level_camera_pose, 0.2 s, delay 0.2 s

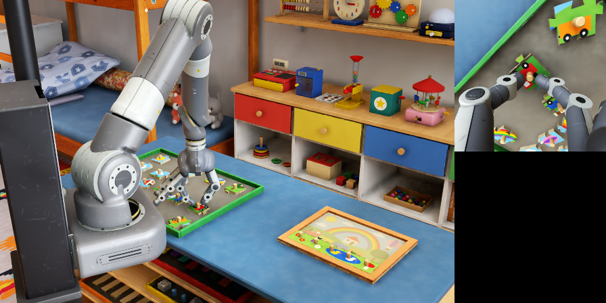R -104 802 1515, 0 100 0, -100 0 -6, 15, tips 0 -20 176, 30 125 157, 0 18 178, -30 125 157. Base. Camera 845, -1 39 92, 100 2 0
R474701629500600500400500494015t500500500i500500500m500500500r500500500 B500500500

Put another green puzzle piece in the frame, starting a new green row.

R474702629500600500400500494000t500508498i500497502m500489497r500498502
